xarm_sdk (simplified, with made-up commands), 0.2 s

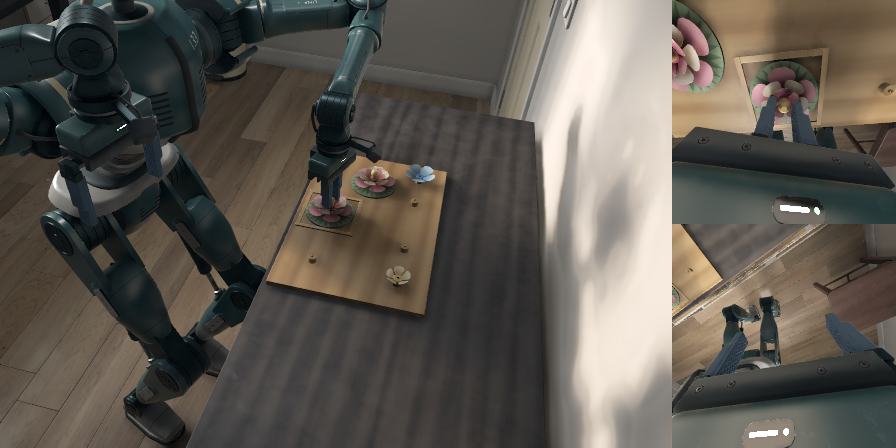R 293 -296 332, 0 0 -100, 0 -100 0, 110. L 377 144 55, 1 0 -100, -4 -100 0, 22. Base. Camera 814 -706 832, -33 67 -67, 87 49 5
right.set_servo_cartesian([292.9, -296.3, 332.1, 180.0, 0.0, 0.0])
right.set_gripper_position(850)
left.set_servo_cartesian([377.1, 143.6, 54.6, 179.8, -0.7, -2.4])
left.set_gripper_position(170)
base.move(0.0, 0.0, 0.0)

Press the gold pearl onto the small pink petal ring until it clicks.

right.set_servo_cartesian([293.0, -296.2, 332.0, 180.0, 0.0, -0.1])
left.set_servo_cartesian([377.1, 143.4, 54.8, 179.9, -0.7, -2.4])
left.set_gripper_position(233)
base.move(-0.1, 0.1, 0.0)
